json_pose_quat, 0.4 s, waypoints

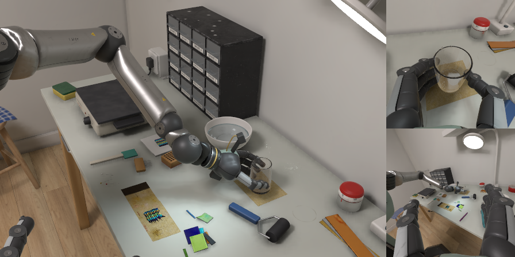R 475 -116 383, 9 99 -7, 98 -10 -19, 126, tips 0 -75 145, 23 74 147, 0 74 147, -23 74 147. L 624 513 43, 77 38 -51, 44 -90 0, 52, tips 0 36 144, 23 -30 146, 0 -34 146, -23 -33 146. Camera 703 -391 768, -24 81 -54, 96 28 0
{"right": {"position": [0.475, -0.116, 0.383], "rotation": [0.507, -0.584, -0.441, -0.456], "gripper": 0.126, "thumb": [0.000, -0.075, 0.145], "index": [0.023, 0.074, 0.147], "middle": [0.000, 0.074, 0.147], "ring": [-0.023, 0.074, 0.147]}, "left": {"position": [0.624, 0.513, 0.043], "rotation": [0.112, -0.845, -0.198, -0.484], "gripper": 0.052, "thumb": [0.000, 0.036, 0.144], "index": [0.023, -0.030, 0.146], "middle": [0.000, -0.034, 0.146], "ring": [-0.023, -0.033, 0.146]}}

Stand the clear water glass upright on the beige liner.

{"right": {"position": [0.475, -0.115, 0.383]}, "left": {"rotation": [0.112, -0.845, -0.199, -0.484], "thumb": [0.000, 0.037, 0.144], "index": [0.023, -0.031, 0.147], "middle": [0.000, -0.035, 0.146], "ring": [-0.023, -0.034, 0.146]}}
